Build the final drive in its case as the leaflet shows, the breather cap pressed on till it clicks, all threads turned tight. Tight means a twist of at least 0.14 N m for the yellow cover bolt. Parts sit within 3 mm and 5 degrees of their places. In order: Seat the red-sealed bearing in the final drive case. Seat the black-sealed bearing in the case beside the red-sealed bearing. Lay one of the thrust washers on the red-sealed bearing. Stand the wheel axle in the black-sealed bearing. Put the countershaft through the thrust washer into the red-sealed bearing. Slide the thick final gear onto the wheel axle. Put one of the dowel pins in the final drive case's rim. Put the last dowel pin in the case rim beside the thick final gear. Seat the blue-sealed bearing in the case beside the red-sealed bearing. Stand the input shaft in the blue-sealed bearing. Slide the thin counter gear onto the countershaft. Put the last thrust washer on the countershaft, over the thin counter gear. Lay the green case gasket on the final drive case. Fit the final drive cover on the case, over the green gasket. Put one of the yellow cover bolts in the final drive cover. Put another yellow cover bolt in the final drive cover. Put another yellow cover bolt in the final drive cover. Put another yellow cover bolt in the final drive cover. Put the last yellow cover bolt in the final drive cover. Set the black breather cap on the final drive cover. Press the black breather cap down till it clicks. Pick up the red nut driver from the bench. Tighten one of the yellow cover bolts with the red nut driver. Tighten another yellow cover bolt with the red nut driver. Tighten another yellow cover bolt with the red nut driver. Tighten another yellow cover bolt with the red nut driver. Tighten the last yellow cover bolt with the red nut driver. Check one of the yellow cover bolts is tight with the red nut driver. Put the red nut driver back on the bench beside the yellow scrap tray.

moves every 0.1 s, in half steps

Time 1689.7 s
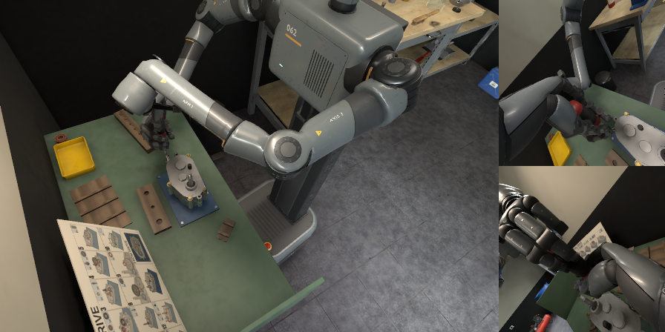C555 R457683396576500435435501424005t517536624i524558624m506557624r486558621e483647509 L453669400500600500508500400030t517476624i526430624m506429624r487460563e534624342

L502500498498418500500t500506500i500495500m500494500r500500501
L506500498500400500500m500496500r500500502e552534450
L506500500502396500500i500497500m500498500r500500503e544546471
L500500502502394502500r500500503
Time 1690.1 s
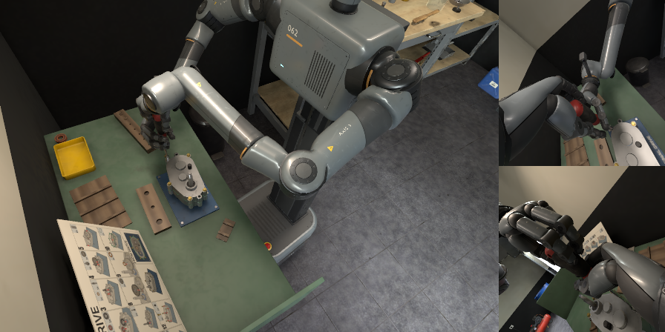C555 R458683396576500435435500424005t517536624i524558624m506557624r486558621e483647509 L454669399501600500569499427040t517481624i526425625m506424624r487460564e543631333

L498500506500392502500i500499500
L500500504500390500500
L500500502500392502500t500499500i500501500m500501500
L500498502498424502500t500495500i500505500m500506500e480508533
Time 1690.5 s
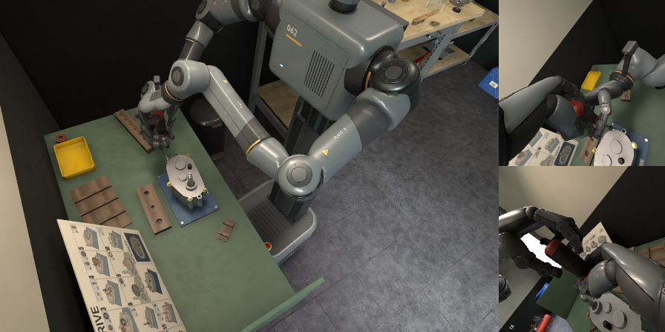C555 R458683396576500435435500424005t517536624i524558624m506557624r486558621e483647509 L454669400501600501600499499040t517482624i526425625m506424624r487460566e543638338

L500500500498468502500m500505500
Lt500495500i500505500m500505500
L500500498t500496500i500505500m500505500
Lt500496500i500504500m500505500
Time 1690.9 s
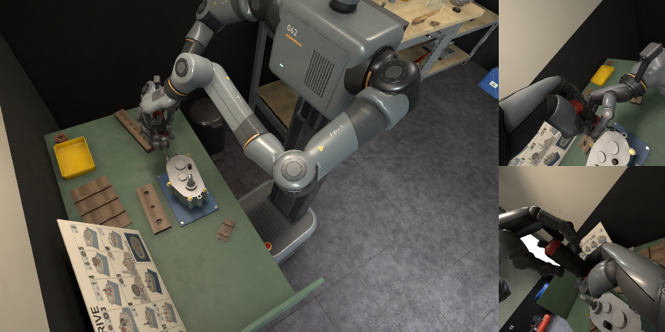C555 R458683396576500435435500424005t517536624i524558624m506557624r486558621e483647509 L454669400500600501599500514029t517476624i526431625m506431624r487460566e541637339

Lt500496500i500501500
L500500502500502500500t500497499i500501499m500500499
L500500502500534500500t500493498i500503499m500501499r500500498
L500500500500580500500t500492498i500505499m500502499r500500497
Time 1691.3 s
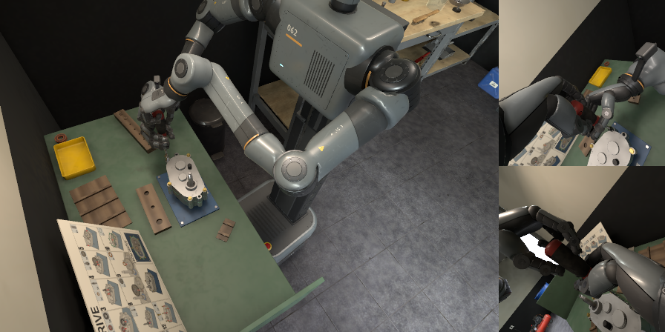C555 R458683396576500435435500424005t517536624i524558624m506557624r486558621e483647509 L454669400501600500600499503026t517475623i526431624m506433624r487460566e542637338

L500498496500604500500t501492498m500503499
L502498494502608500500t501492498i500504499m500504499r500500497
L500500496502606500500t501492498i500504499m500505498r500500497
L498500498502604500500m500505499
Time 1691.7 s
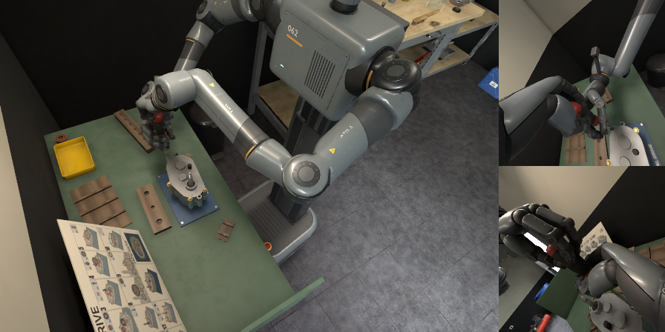C555 R458683396576500435435501424005t517536624i524558624m506557624r486558621e483647509 L454669399500600499573499431018t518469622i525436624m506433624r487460562e543629332

L498498502502604500500t500497499i500501500m500502499r500500499
L498498502502604500500t500501500i500499500m500501500r500500502
L500498502502580498500t500502500i500498500m500499500
L502498502502538498500t500502500i500497500m500498500
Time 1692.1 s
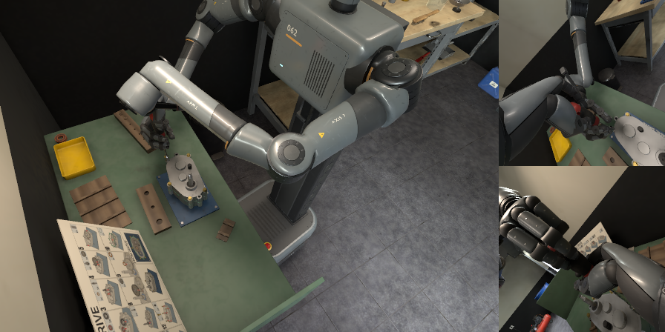C555 R458683396576500435435501424005t517536624i524558624m506557624r486558621e483647509 L453669400500600500510500401021t518471622i525435624m506432624r487460563e534624341

Lt499502500i500497500
L502500498500498500500t499503500i500496500m500497499
Lt499508501i501493501m500494500r500500502
L500500498500500500500i501493501m500495500
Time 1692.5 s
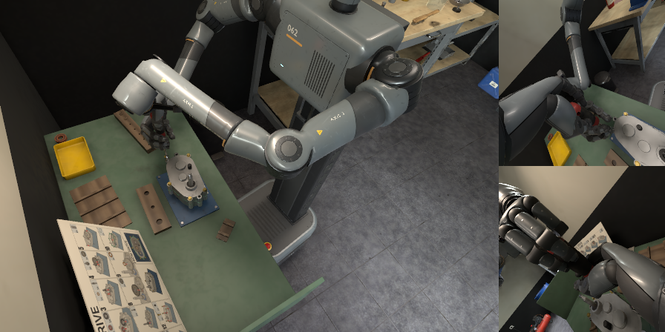C555 R458683396576500435435500424005t517536624i524558624m506557624r486558621e483647509 L454669400500600501507501400027t518474622i526431624m506429624r487460563e533624342

L498500500500476500500t499506501r500500503
L498500500498432500500t499504500
L504502500500404500500t500502500i500499500e550526446
L506500500502396500500i500499500e549544464
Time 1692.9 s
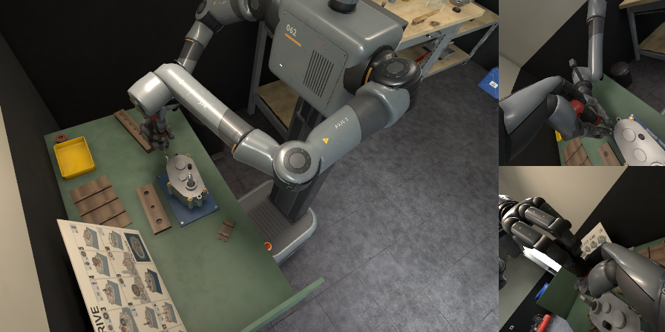C555 R457683396576500435435501424005t517536624i524558624m506557624r486558621e483647509 L453669400501600500548499412039t517481623i526425625m506425624r487460566e540627334

L504498502500394502500
L500500504500392502500
L498500504500392502500
L498500504500392500500
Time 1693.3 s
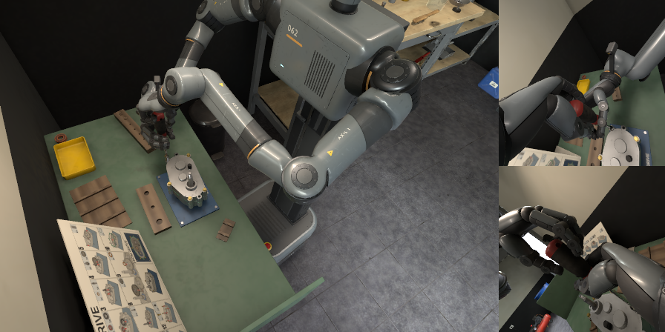C555 R458683396576500435435500424005t517536624i524558624m506557624r486558621e483647509 L454669400501600501596499474040t517482623i526425625m506425624r487460566e544635334

L500498502500412502500t500495500i500505500m500504500e477514540
L500500500498454502500
L500500498498490500500m500504500
Lt500497500i500505500m500504500
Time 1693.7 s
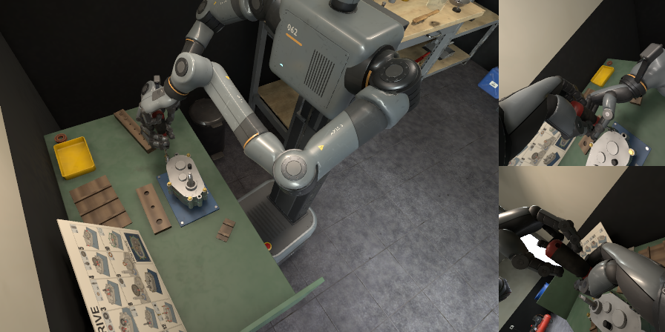C555 R458683396576500435435500424005t517536624i524558624m506557624r486558621e483647509 L454669400500600501599500514033t517478623i526429625m506428624r487460566e541637339

L500500498500504500500t500497500m500504500
L500498500500506500500
L500500502500524500500i500501500m500501500
L502500500500564500500t500492498i500503499m500502499r500500497
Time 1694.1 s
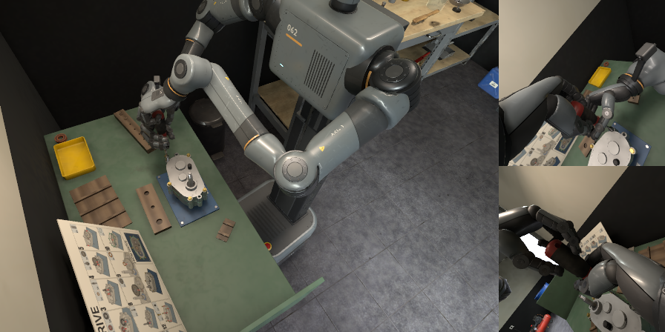C555 R458683396576500435435500424005t517536624i524558624m506557624r486558621e483647509 L453669400500600501600500505028t517476623i525432625m506431624r487460566e542636338

L502500498500594500500t501487497i499507498m500506498
L500500496500604500500r500500497
L500500496502606500500r500500497
L500500498502604500500t500491498m500506498r500500497
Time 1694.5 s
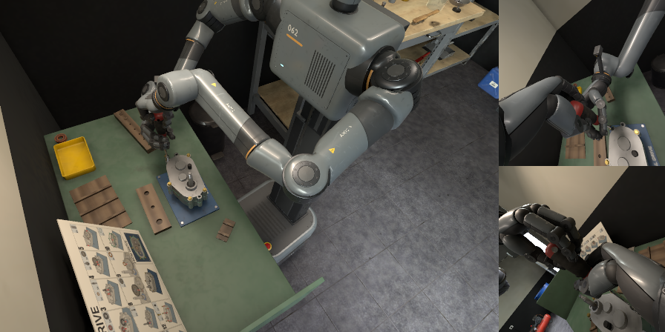C555 R458683396576500435435500424005t517536624i524558624m506557624r486558621e483647509 L454669399501600500576499436022t517472622i525434624m506432624r487460563e543629331

L498500500502602500500t500495499i500503500m500504499r500500499
L498500502502604500500t500499500i500499500m500501500r500500502
L500500502502590498500t500501500i500498500m500499500
L502500502502552498500t500502500i500498500m500498500
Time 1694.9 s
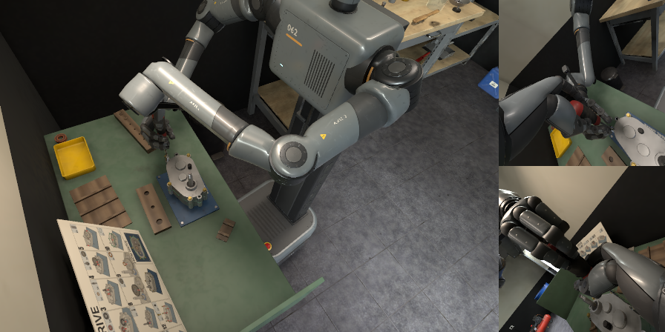C555 R458683396576500435435500424005t517536624i524558624m506557624r486558621e483647509 L453669399500600500514500401023t517472623i525433624m506432624r487460563e535624340

L502500502500502500500t500503500i500498500m500498500
L502500500498444500500t500503500i500497500m500497500
L504500498498408498500t500506500i501494500m500494500r500500501
L506500498500396500500t500507501i501493500m500494500r500500502e549538458
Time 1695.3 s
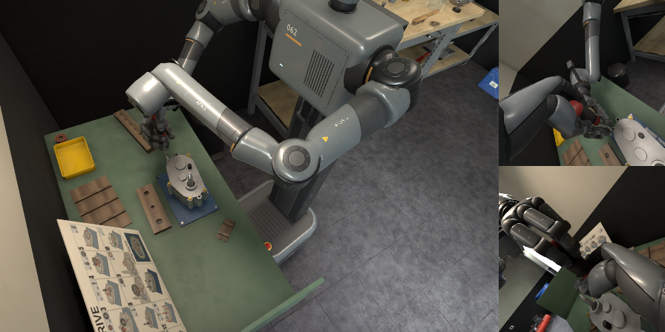C555 R458683396576500435435500424005t517536624i524558624m506557624r486558621e483647509 L454669400501600499543499410031t517476623i526429624m506428624r487460564e539625335

L502500500502396502500i500495500m500496500r500500502
L500500504502396502500m500499500r500500502
L498500506500396500500
L498500504500394500500
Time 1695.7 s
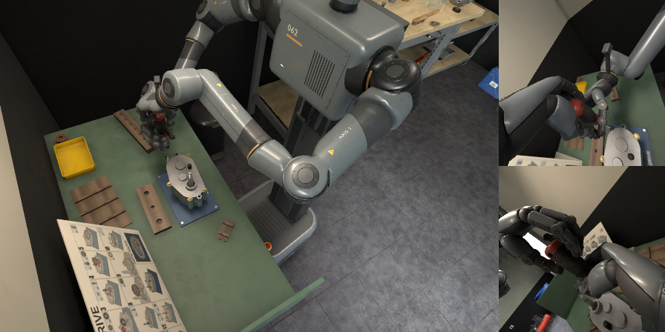C555 R458683396576500435435500424005t517536624i524558624m506557624r486558621e483647509 L454669400501600501594499466041t517482624i526424624m506424624r487460566e544633333

L500500502498398502500t500496500i500502500m500502500
L500500502498436502500t500494500i499507500m500508500
L500498500i499510500m500510500
Lt500495500i500504500m500505500
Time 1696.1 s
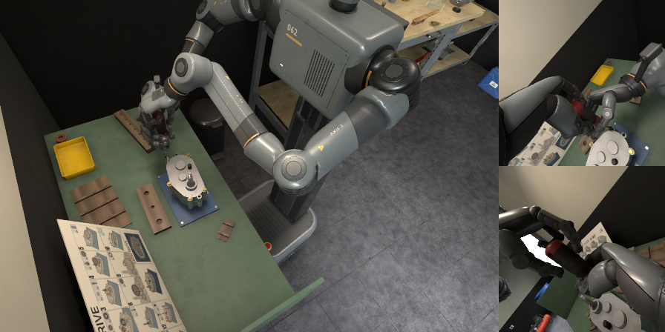C555 R458683396576500435435500424005t517536624i524558624m506557624r486558621e483647509 L454669400501600501599499514031t517477624i526430624m506431624r487460566e542637339

Lt500496500i500504500m500504500
Lt500498499i500499500m500501500
Lt500494499i500503500m500503499r500500499
L500500502500508500500t501489497i500505499m500505498r500500497
